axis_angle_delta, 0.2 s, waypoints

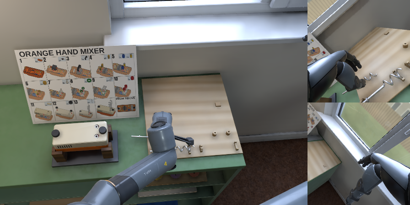R 422 -331 404, 0 0 -100, 100 0 0, 96, tips 17 -13 122, 29 106 123, 6 107 125, -18 107 121. L 497 125 82, 1 -5 -100, -90 43 -3, 36, tips 17 -21 123, 26 -73 124, 6 -73 124, -13 -40 67. Camera 104 381 1011, 48 -24 -84, -41 -91 4

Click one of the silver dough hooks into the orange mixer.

right position: 0.0 0.1 0.0; thumb: 0.0 0.0 0.0; index: 0.0 0.0 0.0
left position: 0.0 -0.1 -1.1; rotation: 0.82 -0.50 -0.27 1.9; gripper: 3.6; thumb: 0.0 0.0 0.0; index: 0.0 0.0 0.0; middle: 0.0 0.0 0.0; ring: 0.0 0.0 0.0
